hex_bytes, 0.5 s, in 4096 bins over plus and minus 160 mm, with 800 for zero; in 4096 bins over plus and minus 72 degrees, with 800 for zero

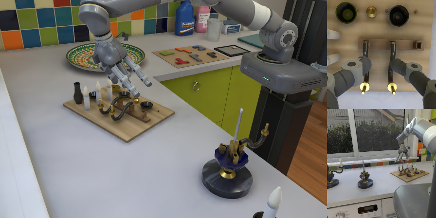R -141 452 971, 22 95 23, 76 -2 -64, 29, tips 0 -27 176, 30 125 157, 0 24 178, -30 122 159. Camera 609, 3 50 86, 100 -5 0

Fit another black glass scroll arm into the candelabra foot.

7CF68998E8247D67EECFD800800800800800800800800800800800800
